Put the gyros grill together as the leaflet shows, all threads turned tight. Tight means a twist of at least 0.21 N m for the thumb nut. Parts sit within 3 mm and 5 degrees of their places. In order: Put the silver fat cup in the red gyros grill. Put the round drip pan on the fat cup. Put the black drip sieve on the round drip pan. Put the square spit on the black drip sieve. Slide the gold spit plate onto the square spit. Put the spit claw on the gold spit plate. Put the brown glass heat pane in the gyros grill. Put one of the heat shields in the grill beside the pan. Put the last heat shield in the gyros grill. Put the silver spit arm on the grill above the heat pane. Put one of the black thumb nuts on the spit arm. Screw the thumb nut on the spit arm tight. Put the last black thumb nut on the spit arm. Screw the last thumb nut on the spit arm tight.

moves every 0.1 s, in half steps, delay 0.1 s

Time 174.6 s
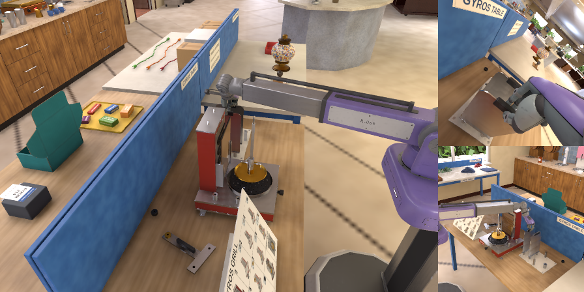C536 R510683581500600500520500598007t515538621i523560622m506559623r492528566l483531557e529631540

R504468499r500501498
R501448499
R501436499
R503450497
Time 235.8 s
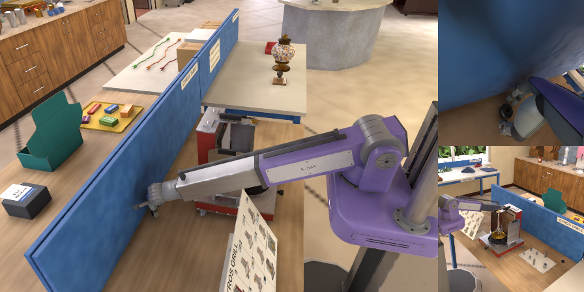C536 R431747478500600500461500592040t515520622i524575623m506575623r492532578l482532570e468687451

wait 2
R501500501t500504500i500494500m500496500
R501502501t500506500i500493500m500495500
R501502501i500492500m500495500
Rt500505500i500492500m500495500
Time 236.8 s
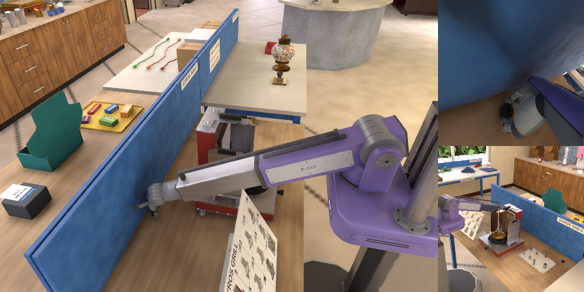C536 R431747478500600500461500592026t515525622i524566623m506566623r492532578l482532570e468687451

Rm500495500
Rt501506499i499495499m500498499
Rt501515496i499491498m500496497r500499496l501500498
Rt502523493i498488497m500493496l501499496
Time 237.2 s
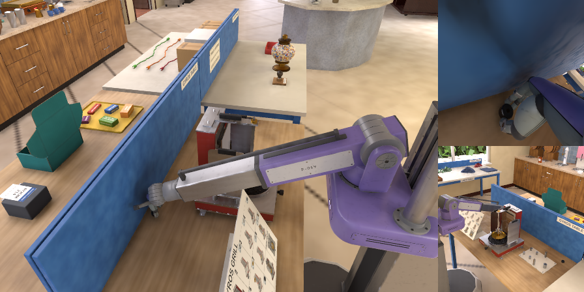C536 R431747478500600500461500592024t515524622i524564623m506563623r492532578l482532570e468687451

Rt502520494i499490498r500499496l502499496
Rt502516495i499492498m499494498r500499496l502499496
Ri499491498r500499496l502500496
R501490501i498491498r500499496l501499496
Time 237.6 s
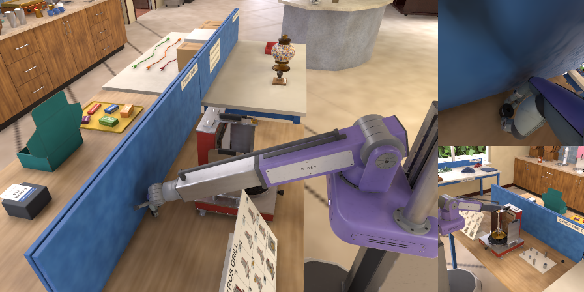C536 R431747478500600500461500592022t514526622i524564623m506563622r492530574l483531565e468687451

R501474501t502515496r500499496l501499496
R503454492500494503500r500499496l500499496
R509438475499482501500
R513432459500472500500r500499496
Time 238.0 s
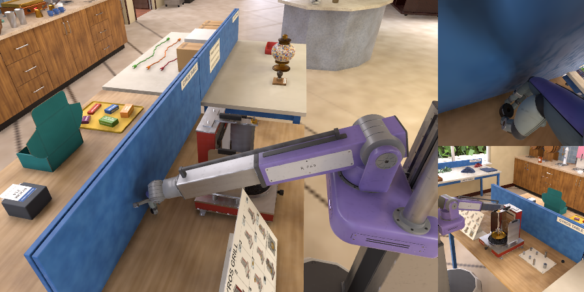C536 R431742477500600500459500591022t515526622i524564623m506563623r492529569l484530560e469683451

R513430451500464500500r500499496l500501499
R514434446500460500500
R516432445500458500500t502516495i498490497m500493497r500500496l500501499
R516434445499460501500t502518494i498489497m500492497
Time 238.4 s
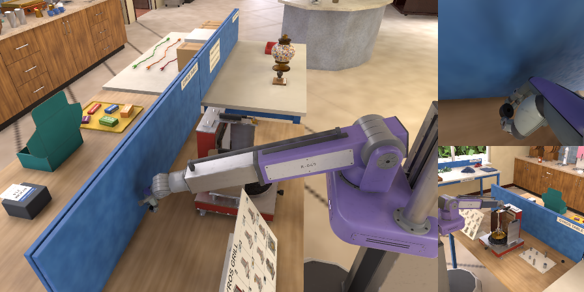C536 R433728467500600500438500578022t515526622i524564623m506563623r492528566l483531558e476672446

R515434444499460501500t502520493i498488497m500491496
R514434446500460500500t503521493i498487497
R514434446500458500500r499501498
R516434445497458500500
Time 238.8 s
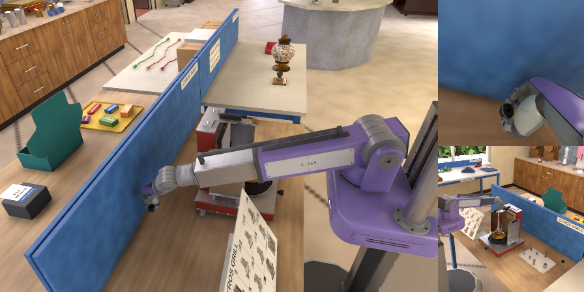C536 R436715455500600501418500558022t514526622i523564623m506563622r492528565l483531557e484660442

R516434445497460500500
R514434446499460501500
R514434446500460500500
R516434445500460500500
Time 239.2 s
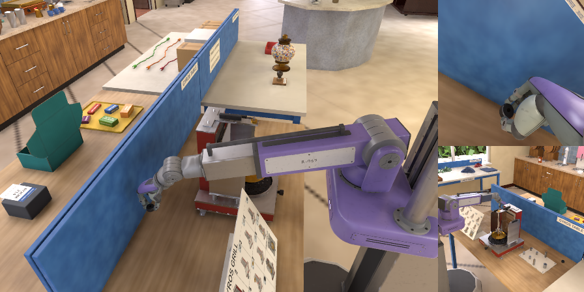C536 R438703444500600500406500533022t515526622i523564623m506563622r492529564l483531557e490649439

R515434444499460499500
R514434446497460500500
R514436446497458500500
R514434446499458501500
